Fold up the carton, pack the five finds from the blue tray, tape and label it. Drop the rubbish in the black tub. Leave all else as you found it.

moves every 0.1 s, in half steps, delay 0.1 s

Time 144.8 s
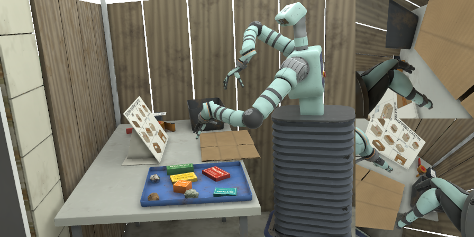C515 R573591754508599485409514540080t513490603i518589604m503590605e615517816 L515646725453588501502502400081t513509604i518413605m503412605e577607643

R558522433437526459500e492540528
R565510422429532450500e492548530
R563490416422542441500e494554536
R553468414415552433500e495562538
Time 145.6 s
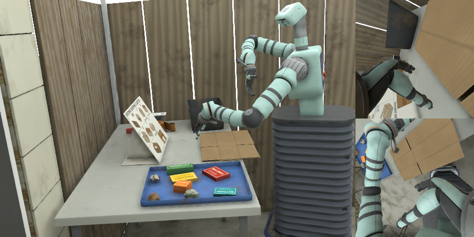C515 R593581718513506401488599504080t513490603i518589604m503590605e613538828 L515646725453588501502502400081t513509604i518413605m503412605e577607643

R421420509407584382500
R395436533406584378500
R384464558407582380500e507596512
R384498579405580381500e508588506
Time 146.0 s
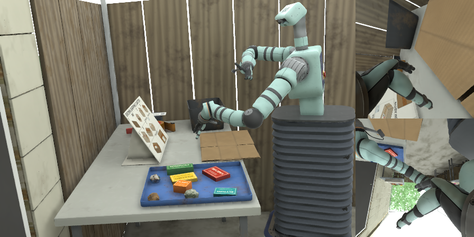C515 R574562720436464432544556430080t513490603i518589604m503590605e614556835 L515646725453588501502502400081t513509604i518413605m503412605e577607643

R398534596408578384500e513588503
R420566604412576389500e516588500
R448592603417576395500e519584495
R476608599425574401500e522580492
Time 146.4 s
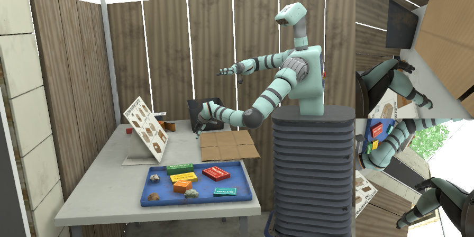C515 R548573745404528499490461408080t513490603i518589604m503590605e618578836 L515646725453588501502502400081t513509604i518413605m503412605e577607643

R501614588436570411500e525572492
R520612577446566420500e524566491
R534602565455562428500
R545590554465556436500
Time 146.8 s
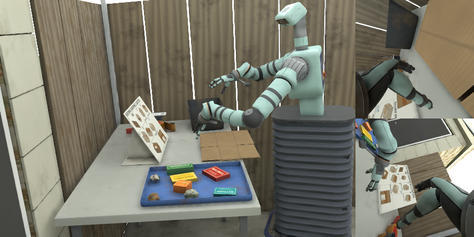C515 R551599764447584511422457454080t513490603i518589604m503590605e624593835 L515646725453588501502502400081t513509604i518413605m503412605e577607643

R549574543472548445500e522542489
R548562535479540453500e521538490
R542550528486532462500e516530492
R534536521491524471500e512524493
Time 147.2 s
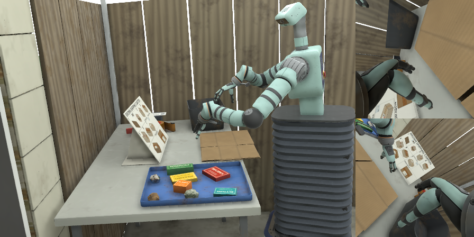C515 R561614772482598504402483488080t513490603i518589604m503590605e628599833 L515646725453588501502502400081t513509604i518413605m503412605e577607643

R527524514493518480500e509516495
R518516509497510487500e505510496
R508508504499504493500
hold
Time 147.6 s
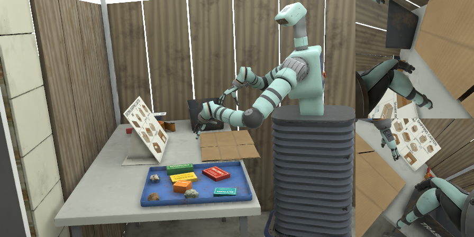C515 R567620776499600500400499502080t513490603i518589604m503590605e631604832 L515646725453588501502502400081t513509604i518413605m503412605e577607643

hold
R500506497505504503500t500503501i500497501m500497500 L510496481510490497500t500494501i500505501m500503500
R499514496511510507500t500505501i500495501m500495500 L521494459524480491500t500492501i500506501m500505500
R499518493513512510500m500495500 L531492443532476489500i500506501
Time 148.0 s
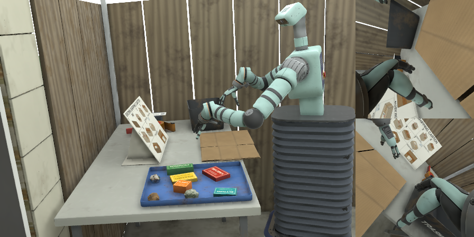C515 R567621776500600501400500504080t513490603i518589604m503589605e630604832 L516646723454589502505505400081t513508604i518414605m503413605e579608641

R498520491516512510500t500504500i500495500m500495500 L537490435538470486500t500495500i500504500m500505500
R498524494515512508500t500506500i500495500m500495500 L540488433542466485500t500496500m500505500
R497526497512512508500i500495500m500495500 L541488434544466484500t500496500i500503500m500505500
R499524498511512507500t500506500i500495500m500495500 L543488436544466481500t500496500i500503500m500505500e595514454
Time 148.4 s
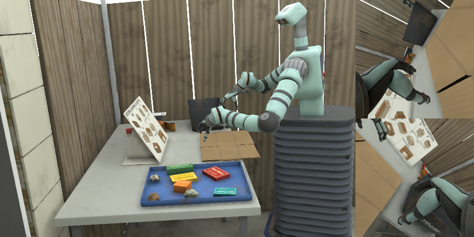C515 R566626775494599513401492513073t513496604i518581605m503583605e629607827 L523644710461590518529530409068t513500605i518421606m503419605e594609627

R500524500511510507500t500506500i500495500m500495500 L544488437544466481500t500496500m500505500e598514465
R500522500509506505500t500506500i500495500m500495500 L544490440543464482500t500496500i500503500m500505500e598510470
R500522500507504505500t500506500i500495500m500495500 L544492440541464481500t500496500i500503500m500505500e599508477
R498522501505504503500t500506500i500495500m500495500 L545492442543464480500t500496500m500505500e599508487
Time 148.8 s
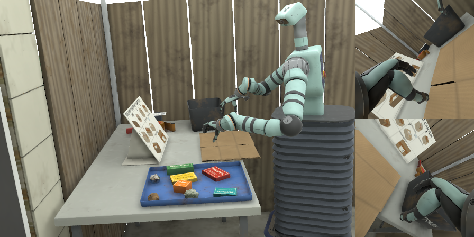C515 R565631775490597521403486519060t513503604i518575605m504577605e629610824 L532641697466586538556551434059t513495605i518424606m504425605e615612618

R500520503t500505500i500495500m500495500 L545492444543464480500t500496500i500503500m500505500e600506495
R503520503t500505500i500495500m500495500 L544496447543464480500t500496500m500505500e596506503
R501520504t500505500i500495500m500495500 L544498447543464480500t500496500i500503500m500505500e596506511
R501520504497498500500t500504500i500495500m500495500 L544500447541464481500t500496500i500503500m500505500
